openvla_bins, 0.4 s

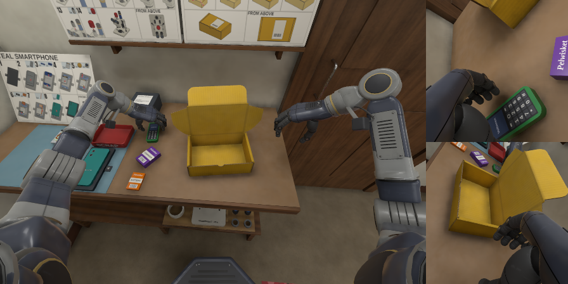R 250 -19 563, -5 62 78, -93 -31 19, 60, tips 15 9 124, 21 84 126, 4 84 125, -13 85 122, -28 87 109. L -266 -60 772, -2 47 88, -100 7 -6, 72, tips 15 -3 124, 21 -91 125, 4 -91 125, -12 -91 121, -27 -92 108. Base. Head 0 50. Camera 585, 0 -64 -77

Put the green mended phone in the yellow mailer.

128 128 128 128 128 128 158 128 128 128 128 128 128 128 128 128 128 128 128 128 128 128 128 136 137 128 128 128 193 128 128 128 128 128 128 128 128 128 128 128 128 128 128 128 128 128 128 128 128
